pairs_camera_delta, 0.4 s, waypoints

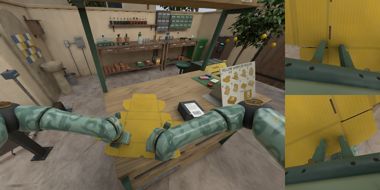R 78 270 465, 7 58 81, 98 13 -17, 34. L -105 241 503, 6 59 81, 98 13 -17, 34. Base. Head 0 37. Camera 513, 0 -80 -60

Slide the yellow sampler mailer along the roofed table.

R: position x=-20 y=+16 z=-8 rotation rx=-1.2 ry=+2.4 rz=+2.4 grip=-1 | L: position x=-17 y=+7 z=+2 rotation rx=-0.5 ry=+2.0 rz=+2.7 grip=-1 | base forward=+0 left=+0 turn_left=+0.1
